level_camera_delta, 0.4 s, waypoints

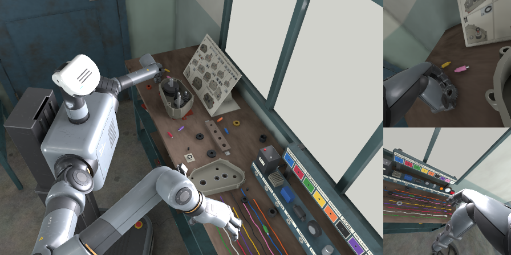R 102 854 399, 0 100 0, 100 0 -9, 96, tips 17 -13 122, 29 106 123, 6 107 125, -18 107 121. L -145 1287 1542, 0 100 0, -28 0 -96, 34, tips 16 -17 124, 25 -67 125, 6 -67 125, -13 -40 62. Base. Camera 1303, 4 75 66, 100 -5 0

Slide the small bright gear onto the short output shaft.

R500500501500500500500 L506457489500509500486t501485497i499507499m500507498r500500497 B500500500
